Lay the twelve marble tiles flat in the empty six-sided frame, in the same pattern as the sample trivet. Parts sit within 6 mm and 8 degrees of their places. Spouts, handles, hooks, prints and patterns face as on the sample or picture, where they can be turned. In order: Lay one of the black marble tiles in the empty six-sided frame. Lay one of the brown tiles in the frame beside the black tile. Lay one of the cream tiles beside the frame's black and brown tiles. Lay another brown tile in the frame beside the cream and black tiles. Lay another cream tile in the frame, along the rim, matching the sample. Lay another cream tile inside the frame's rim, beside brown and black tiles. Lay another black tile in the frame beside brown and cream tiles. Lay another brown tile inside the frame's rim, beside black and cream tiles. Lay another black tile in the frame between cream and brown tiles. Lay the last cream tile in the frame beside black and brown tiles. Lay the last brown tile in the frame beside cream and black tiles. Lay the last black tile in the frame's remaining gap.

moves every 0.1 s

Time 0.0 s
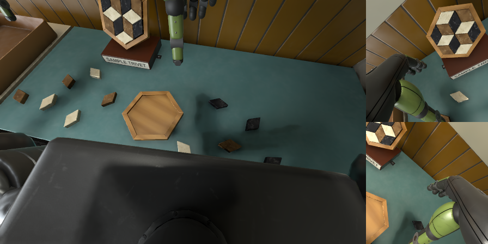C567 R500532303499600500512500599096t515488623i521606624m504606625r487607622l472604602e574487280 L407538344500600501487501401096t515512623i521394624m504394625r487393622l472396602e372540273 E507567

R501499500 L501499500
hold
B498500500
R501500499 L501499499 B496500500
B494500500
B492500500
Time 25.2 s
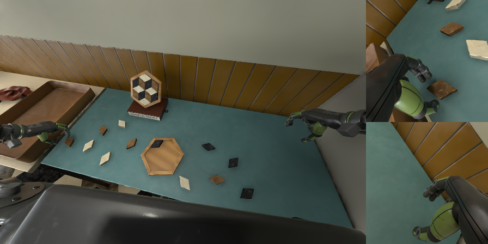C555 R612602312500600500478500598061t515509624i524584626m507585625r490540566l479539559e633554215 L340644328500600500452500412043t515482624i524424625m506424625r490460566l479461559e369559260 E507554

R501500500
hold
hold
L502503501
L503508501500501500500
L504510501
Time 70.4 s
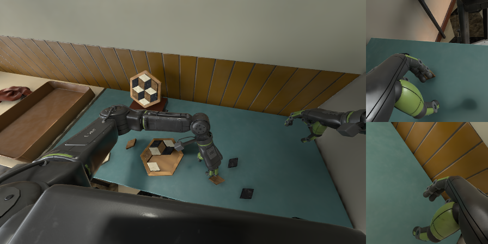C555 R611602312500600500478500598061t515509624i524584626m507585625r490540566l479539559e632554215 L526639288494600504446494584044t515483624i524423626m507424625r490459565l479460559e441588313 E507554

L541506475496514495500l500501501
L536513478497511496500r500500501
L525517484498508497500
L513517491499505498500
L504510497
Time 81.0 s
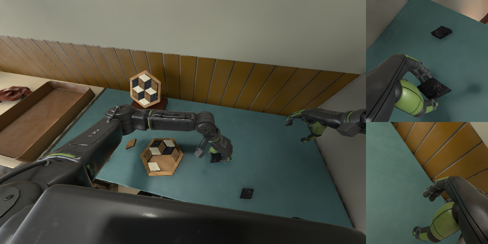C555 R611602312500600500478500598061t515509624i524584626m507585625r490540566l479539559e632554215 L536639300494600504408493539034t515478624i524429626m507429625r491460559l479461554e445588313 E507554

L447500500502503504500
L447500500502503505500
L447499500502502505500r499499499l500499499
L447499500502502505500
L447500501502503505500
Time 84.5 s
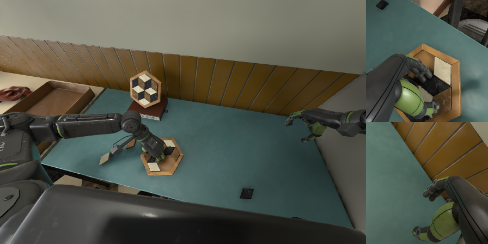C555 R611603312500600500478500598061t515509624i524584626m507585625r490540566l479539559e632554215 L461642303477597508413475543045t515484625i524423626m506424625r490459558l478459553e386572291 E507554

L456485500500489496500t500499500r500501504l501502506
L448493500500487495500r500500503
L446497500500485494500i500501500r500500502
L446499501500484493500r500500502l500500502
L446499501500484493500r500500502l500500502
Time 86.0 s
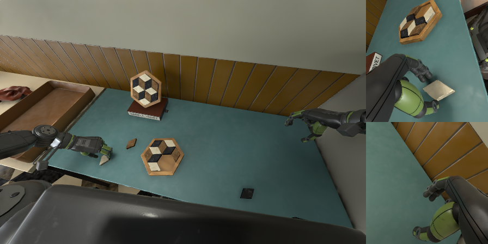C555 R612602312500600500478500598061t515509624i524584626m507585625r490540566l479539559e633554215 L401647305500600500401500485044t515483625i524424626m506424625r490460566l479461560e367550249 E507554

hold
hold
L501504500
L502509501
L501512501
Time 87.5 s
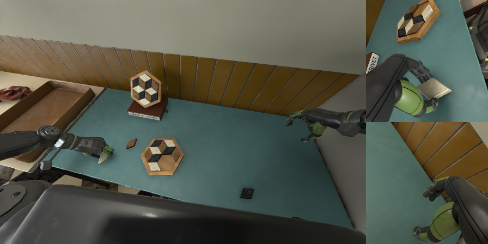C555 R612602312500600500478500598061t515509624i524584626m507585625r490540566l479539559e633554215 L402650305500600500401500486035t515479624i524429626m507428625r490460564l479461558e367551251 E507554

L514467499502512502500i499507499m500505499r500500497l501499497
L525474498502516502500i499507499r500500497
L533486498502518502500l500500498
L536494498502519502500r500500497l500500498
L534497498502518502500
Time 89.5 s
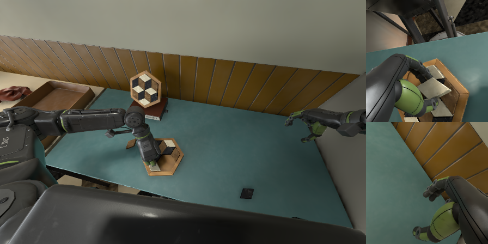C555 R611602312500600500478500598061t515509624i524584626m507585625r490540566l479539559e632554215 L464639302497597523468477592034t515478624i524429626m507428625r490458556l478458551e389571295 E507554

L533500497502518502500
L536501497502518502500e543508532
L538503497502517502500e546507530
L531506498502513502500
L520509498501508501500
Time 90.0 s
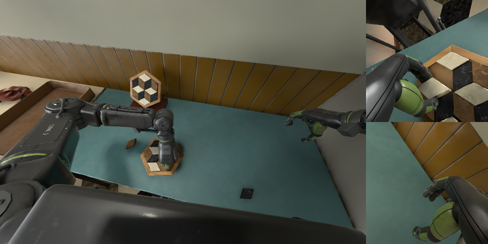C555 R611602312500600500478500598061t515509624i524584626m507585625r490540566l479539559e632554215 L482641301499596527497473596034t515478624i524429626m507428625r490458556l478458551e410576310 E507554

L509507498501504500500
hold
hold
hold
L498501498499498502500
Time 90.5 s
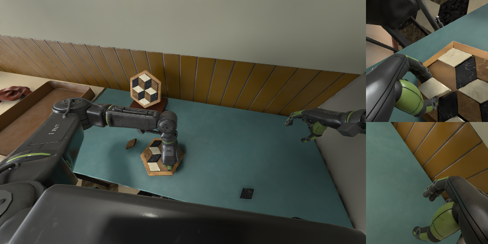C555 R611602312500600500478500598061t515509624i524584626m507585625r490540566l479539559e632554215 L483643301500596527499473596034t515478624i524429626m507428625r490458556l478458551e414577311 E507554

L498504498499497504500
L498508498499498503500
L498509499
L499508499
L500506499
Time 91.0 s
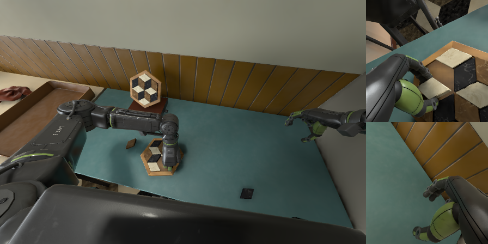C555 R611602312500600500478500598061t515509624i524584626m507585625r490540566l479539559e632554215 L483647300496597526497474597034t515478624i524429626m507428625r490458556l478458551e415579311 E507554

L500504499
L500502499
hold
L499499501t501491499i500506499m499504499r500499500
L499499503t500497500i500502500m500501500
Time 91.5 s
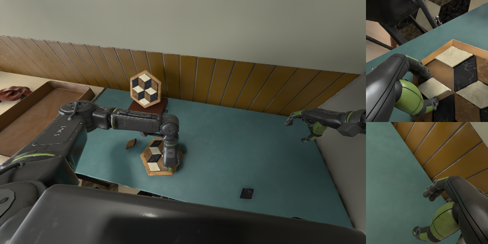C555 R611602312500600500478500598061t515509624i524584626m507585625r490540566l479539559e632554215 L483648300496597526497474597034t515478624i524429626m507428625r490458556l478458551e416580311 E507554

L499498504t500501500i500499500m500499500r500501500
Lt500503500i500497500m500497500r500501500
L499497500t500505500i500495500m500495500
L499491499
L496484500t500502500i500497500m500498500r500501502l500500502
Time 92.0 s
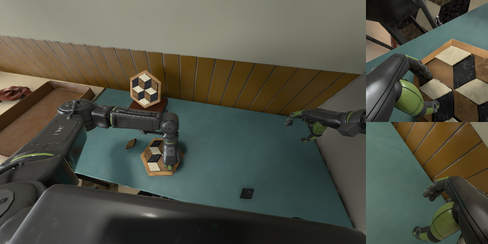C555 R611602312500600500478500598061t515509624i524584626m507585625r490540566l479539559e632554215 L483646301496597526497474597045t515483625i524424626m507423625r490459556l478458551e415579311 E507554

L482480506499497500500r500501506l500501503
L466480514497494499500r500500505l501502506
L454486518495491498500r500500504l501502505
L448494520493489497500r500500502l500500503
L446498521493488497500r500500502l500500502e461487473
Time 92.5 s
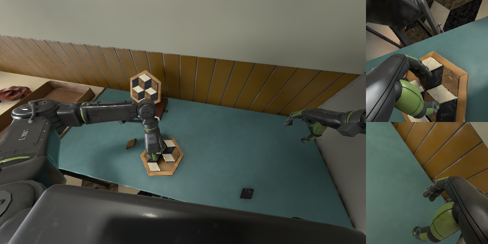C555 R611602312500600500478500598061t515509624i524584626m507585625r490540566l479539559e632554215 L462639310496599517482483597045t515483625i524423626m507423625r490460562l478460557e398572303 E507554

L446499522493487497500r500500502l500500502e469488475
L447499522493487498500r500500502e475491477
L447501521493488498500r500500502e480492480
L450507519493489498500r500500502
L455513517494491498500
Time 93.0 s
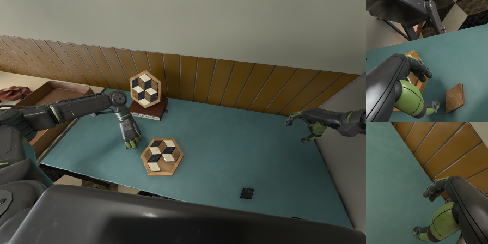C555 R611602312500600500478500598061t515509624i524584626m507585625r490540566l479539559e633554215 L435641321499600502460497592045t515483625i524423626m507423625r490460565l478461559e385567291 E507554

L469517512497494499500
L484518506499496499500
L494511502
L498503500
hold
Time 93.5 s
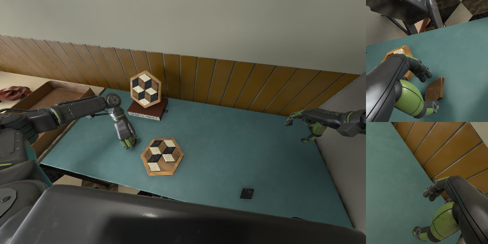C555 R611602312500600500478500598061t515509624i524584626m507585625r490540566l479539559e633554215 L428647324500600500456500590045t515483625i524423626m507423625r490460566l478460559e385570290 E507554

hold
L501504498500501500500
L501509498500502500500
L501511498
L500511499
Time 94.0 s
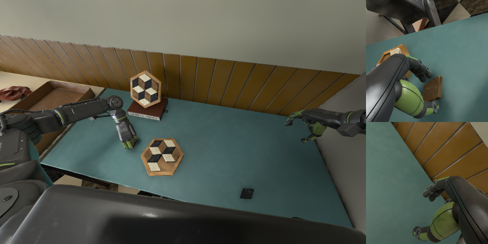C555 R611602312500600500478500598061t515509624i524584626m507585625r490540566l479539559e633554215 L429651323500600500457500590045t515483625i524423626m507423625r490460566l478460559e386571291 E507554

L500508499
L500504499t500494500i499507500m500505500
hold
L500499500i500508500m500505500
Lt501500500i500503499m500505500
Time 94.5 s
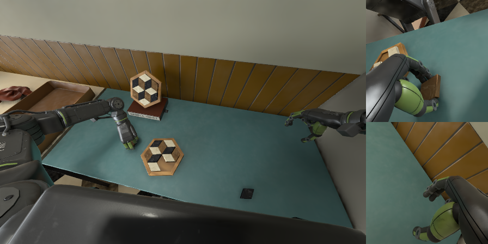C555 R611602312500600500478500598061t515509624i524584626m507585625r490540566l479539559e633554215 L429653324500600500457500590036t514480625i524429626m507428626r490460566l478460559e386573291 E507554

L500497500m500506500
L500491499t501495499i499505499m500501499
L501482498500499501500t500488498i499506499m500501499r500500498l501500499
L508472494501495502500t500484497i499507499m500502498r500500497l501500497
L517467489503491502500m500504498e489483492
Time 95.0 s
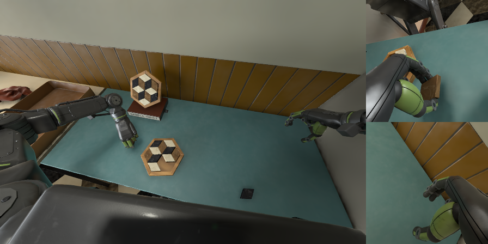C555 R611602312500600500478500598061t515509624i524584626m507585625r490540566l479539559e633554215 L431644322498600501453498588034t514479624i524430626m507429625r490460564l479460557e384570290 E507554

L530474481505487504500i500508498m499505498r500500497
L541486474505484505500r500500497l500500498
L545495471505483505500t502487498l500500498
L543499472505483505500m500505499r500500497l500499498
L543500472506482505500
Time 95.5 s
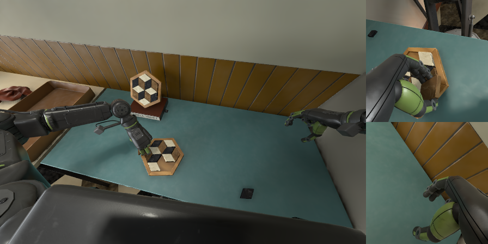C555 R611602312500600500478500598061t515509624i524584626m507585625r490540566l479539559e633554215 L453639309487599509430484570034t514479625i524430626m506429625r490460560l479460554e382567288 E507554

L544499472506482504500r500499497l500499498
L545500471505484504500e517510518
L543502472504486504500e522513522
L533506479503489502500r500499498l500499498e520514517
L520509486502493501500e515513510
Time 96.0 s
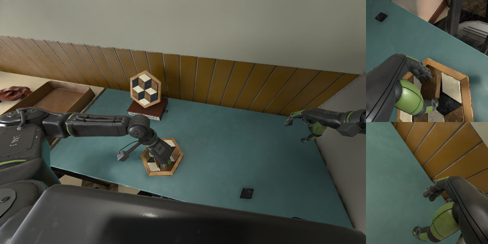C555 R611602312500600500478500598061t515509624i524584626m507585625r490540566l479539559e632554215 L473641296477597513417474549034t514479625i524430626m506429625r490459557l478459552e391573297 E507554

L509507493e508507505
Lt503487497r499499499
hold
hold
L499499499
hold
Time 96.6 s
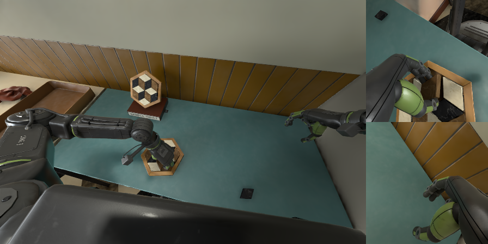C555 R611603312500600500478500598061t515509624i524584626m507585625r490540566l479539559e632554215 L475643295477596513416474548034t515479624i524430626m506429625r490458556l478458551e394575298 E507554

L499501499501500500500
L499505500502499499500
L500508500
L499509500
L499509499
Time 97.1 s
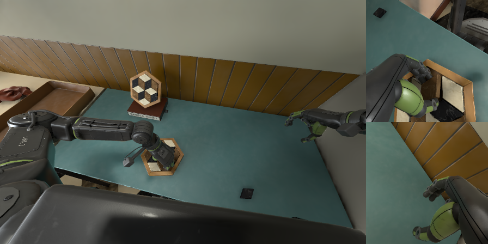C555 R611603312500600500478500598061t515509624i524584626m507585625r490540566l479539559e632554215 L475646296478596514415473546034t515479624i524430626m506429625r490458556l478458551e394577297 E507554

L499507499
L499505499
hold
hold
L499499500
L498499500t500493499i499504499m500502499
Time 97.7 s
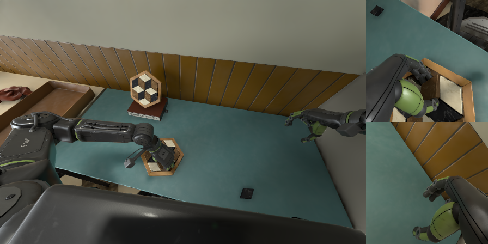C555 R611603312500600500478500598061t515509624i524584626m507585625r490540566l479539559e632554215 L475649296478596514415473546034t515479624i524430626m506429625r490458556l478458551e394578297 E507554

L496499501t500501500i500501500m500501500
Lt500502500i500498500m500498500
Lt500504500i500496500m500496500
L499494500t500504500i500495500m500495500
L499487500t500502500i500495500r500500501l500500501
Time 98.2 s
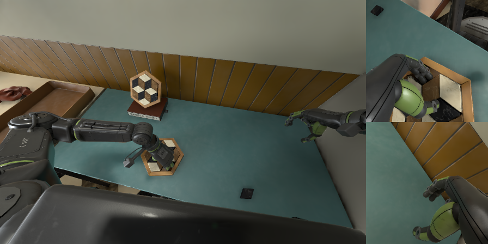C555 R611603312500600500478500598061t515509624i524584626m507585625r490540566l479539559e632554215 L474648296478596515415474546042t515483624i524426626m507426625r490458556l478458551e393577297 E507554

L507482497r500500503l500502504
L521479492500500499500t500499500r500501503l500501503
L535482488499501498500i499500500r500502507l501502505
L545489485498501498500r500500504l500500503
L550495484498501497500r500501503l500500503
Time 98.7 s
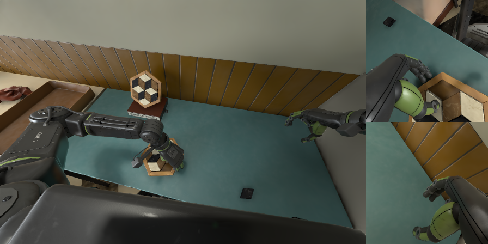C555 R611602312500600500478500598061t515509624i524584626m507585625r490540566l479539559e633554215 L485640293480597514415475547044t515483624i524423626m507424625r490459561l478460555e404579305 E507554

L551498483498501496500r500500502l500500502e548515520
L550499483498501496500r500500502
L549499483497501496500r500500502
L550499483497501496500r500500502l501500501
L550499484498501495500
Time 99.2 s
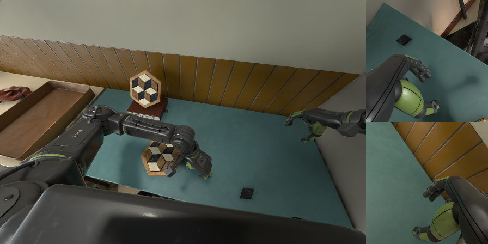C555 R611602312500600500478500598061t515509624i524584626m507585625r490540566l479539559e632554215 L513639284485599509415483550044t515483624i523423626m507424625r490459564l478460558e431587312 E507554

L550499484498501495500
L549499484497501495500l500501501
L550499484497501495500
L550499483498501496500
L550499483498501496500
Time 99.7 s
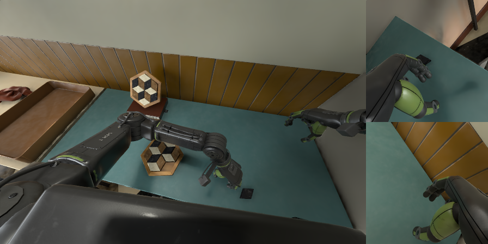C555 R611602312500600500478500598061t515509624i524584626m507585625r490540566l479539559e632554215 L544639274493600504415492553044t515483624i523423626m507424625r490459566l478461560e456593310 E507554

L550499484498501496500
L547503485498501496500l501500500
L543510485499501496500
L533516488499501497500
L520518493e517513480
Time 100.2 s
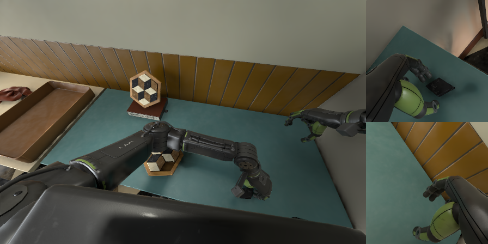C555 R611602312500600500478500598061t515509624i524584626m507585625r490540566l479539559e632554215 L568643266499600500416499555044t515483624i523423626m507424625r490459566l479461560e477596301 E507554

L508515497e507514484
L501507499500500499500
hold
hold
hold
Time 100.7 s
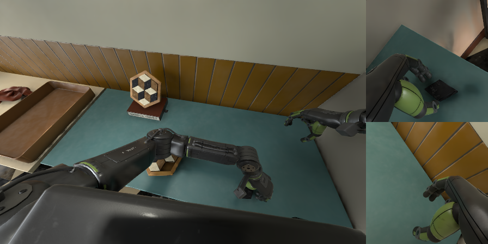C555 R611602312500600500478500598061t515509624i524584626m507585625r490540566l479539559e632554215 L571647266500600500416500555044t515483624i523423626m507424625r490459566l479461560e478600297 E507554

L497503498
L495507496500501500500
L495511497
L497511499
L499508499
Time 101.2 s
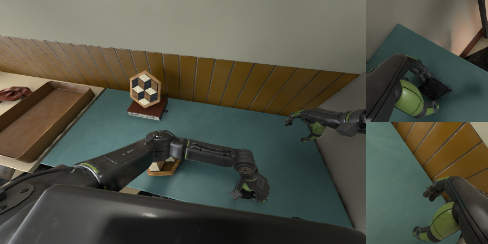C555 R611602312500600500478500598061t515509624i524584626m507585625r490540566l479539559e632554215 L570652265500600500417500555044t515483624i523423626m507424625r490459566l479461560e477601296 E507554

L499503499t500495500i500506500m500505500
L499500500
L499499501t500495500i500506500m500505500
Lt500499500m500505500
L499498500t500497499m500501499
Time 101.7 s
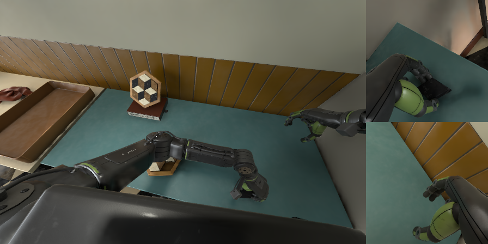C555 R611602312500600500478500598061t515509624i524584626m507585625r490540566l479539559e632554215 L570653265500600500417500555036t515480625i524429626m507429626r490459566l479461560e477602295 E507554

L499491499t500492499i500504499m500502499r500500499l500500498
L498482500t501487497i500505498m499504498r500500497
L491472502l501500497
L482467505501499501500t501488498i499507499m500506499r500500497
L467474509r500500497l501499497
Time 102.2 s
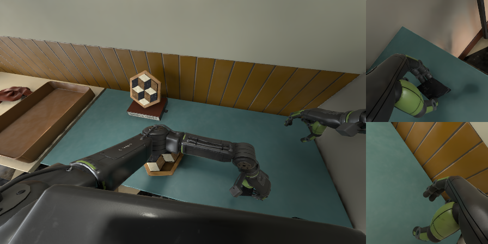C555 R611602312500600500478500598061t515509624i524584626m507585625r490540566l479539559e632554215 L565641267499600501416499555034t515478624i524429625m506429625r490460562l479461557e474598300 E507554

L453486513501499502500
L446495515501499503500r500500497l500500498
L446498516502499503500r500499497l500500498
L447500516502499503500
L448500515502498503500r500499497l500499498
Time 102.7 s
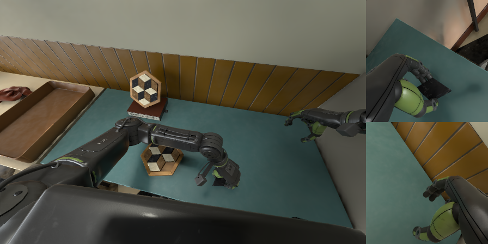C555 R611602312500600500478500598061t515509624i524584626m507585625r490540566l479539559e632554215 L540639275495600504415494553034t515479624i524430626m507429625r490459559l479460553e450597308 E507554

L447500515502498504500
L447499515501499504500
L447499516501499503500m499505498r500499499l500499499
L447499516502499503500e450484497
L447499515502499503500e450482493
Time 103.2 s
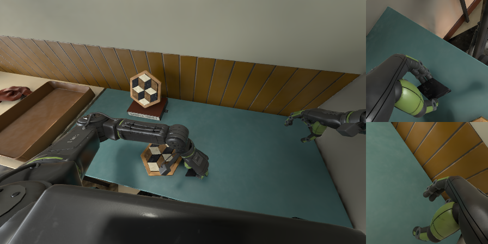C555 R611602312500600500478500598061t515509624i524584626m507585625r490540566l479539559e632554215 L508639285489599507414487550034t515479624i524430626m506429625r490458557l478459551e423591308 E507554

L448500515501499503500e451482488
L449502515501499503500
L453504514501499502500
L464508510501499502500
L478511505
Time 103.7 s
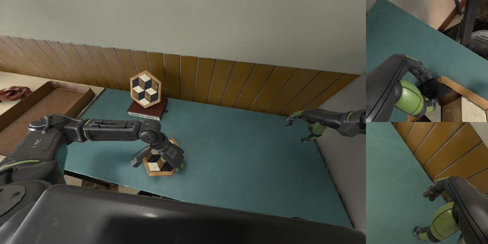C555 R611602312500600500478500598061t515509624i524584626m507585625r490540566l479539559e633554215 L486642292486599509414483548034t515479624i524430626m506429625r490458556l478459551e399583299 E507554

L490508502
hold
hold
L499499499
hold
L499502500498499501500
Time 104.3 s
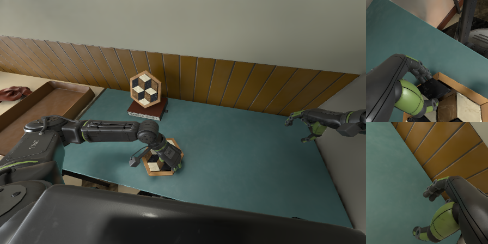C555 R611603312500600500478500598061t515509624i524584626m507585625r490540566l479539559e632554215 L484643293485599509414483548034t515479624i524430626m506429625r490458556l478459551e397583297 E507554

L499505501497498501500
L499506500497499501500
L499506499
L499506499
L499505498
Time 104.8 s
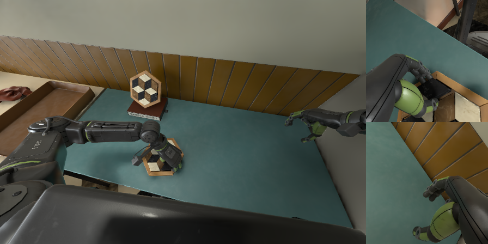C555 R611603312500600500478500598061t515509624i524584626m507585625r490540566l479539559e632554215 L484647293483599505414483547034t515479624i524430626m506429625r490458556l478459551e398585297 E507554

hold
L499501499
hold
L498500500t501490498i499505499m500503499r500499499
Lt500497500i500501500m500501500r500499500
L497500501t500501500i500499500m500499500r500501500
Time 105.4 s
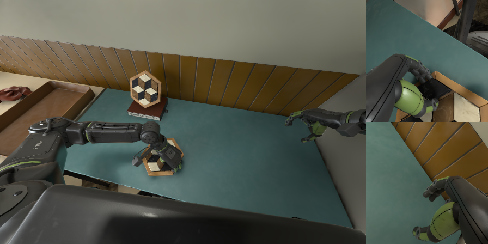C555 R611603312500600500478500598061t515509624i524584626m507585625r490540566l479539559e632554215 L484648293484599505414483548035t515479624i523429626m506429625r490457556l478459551e398585297 E507554

Lt500503500i500497500m500497500r500501500
L498498500t500504500i500495500m500495500
L498492500
L497483500501499500500t500504500i500493500m500495500r500500502l500501501
L492472505501496499500t500514500i500484500m500486500r500501504l500501504
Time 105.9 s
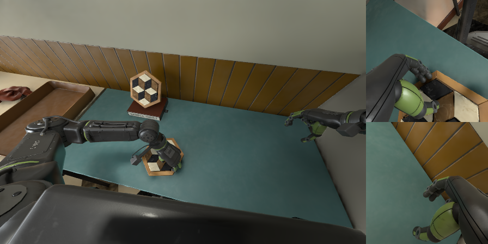C555 R611603312500600500478500598061t515509624i524584626m507585625r490540566l479539559e632554215 L483645293483599505413483547044t515484625i524425626m506424625r490458556l478459551e397583297 E507554

L484465511500492499500t500513500i500486500l500501503
L475471516500487499500m500490500r500501506l501501506
L470482520501483498500m500496500
L469489522501481498500t501501500r500500504l501501504
L472491520501481498500l500500502
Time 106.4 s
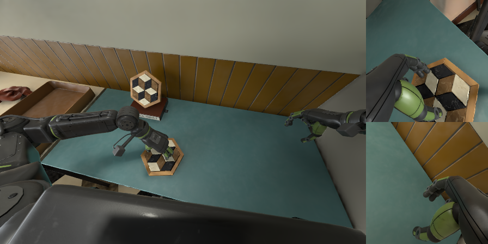C555 R611602312500600500478500598061t515509624i524584626m507585625r490540566l479539559e632554215 L471632302486599502404486523071t515497625i524410626m506410625r490460564l479461558e384573288 E507554

L474493518501481498500r500500502
L475493517502481498500
L475493517502481498500
L476493517501481498500
L477494516501481498500
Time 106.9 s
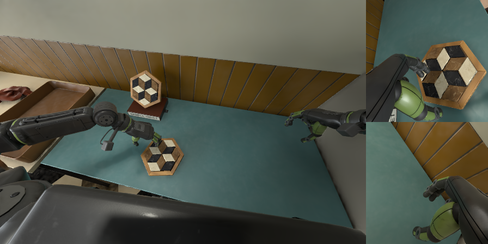C555 R611602312500600500478500598061t515509624i524584626m507585625r490540566l479539559e633554215 L458628312490599500401490487072t515497625i524410626m506410625r491460566l479461559e374565275 E507554

L477494516501481498500
L476493516501481498500
L476493516502481498500
L476493516502481498500
L476493517501481498500
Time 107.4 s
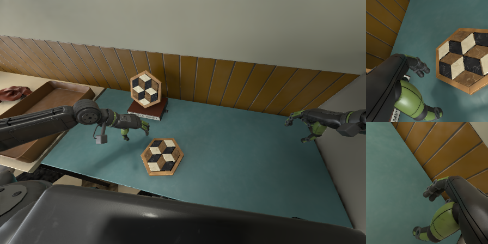C555 R611602312500600500478500598061t515509624i524584626m507585625r490540566l479539559e633554215 L445625321494600499412494453072t515497625i524410626m506410625r491460566l479461559e370558265 E507554

L474493518501481498500
L473492519501481498500
L470491521501481498500
L469491522502482498500
L472492520502485498500
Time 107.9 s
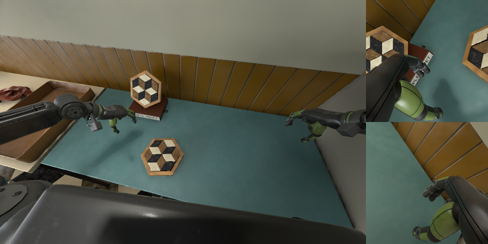C555 R611602312500600500478500598061t515509624i524584626m507585625r490540566l479539559e633554215 L430621333499600499434499425072t515497625i524410626m506410625r490460566l479461559e368553259 E507554

L478494515501490499500
L488496508500495500500
hold
hold
hold
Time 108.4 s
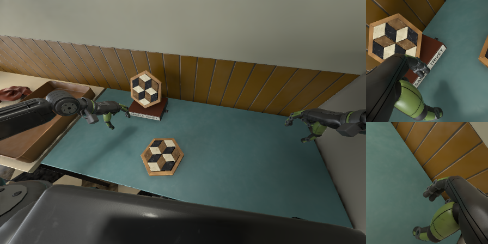C555 R611602312500600500478500598061t515509624i524584626m507585625r490540566l479539559e633554215 L425619337500600500441500419072t515497625i524410626m506410625r490460566l479461559e368553258 E507554

hold
hold
L501499499
hold
hold
hold
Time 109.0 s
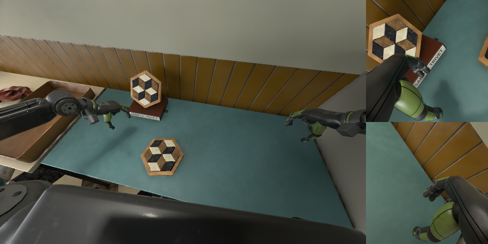C555 R611602312500600500478500598061t515509624i524584626m507585625r490540566l479539559e633554215 L425619337500600500441500419072t515497625i524410626m506410625r490460566l479461559e368553258 E507554

hold
hold
hold
hold
hold
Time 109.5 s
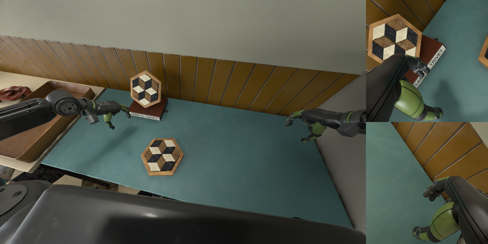C555 R611602312500600500478500598061t515509624i524584626m507585625r490540566l479539559e633554215 L425619337500600500441500419072t515497625i524410626m506410625r491460566l479461559e368553258 E507554

done
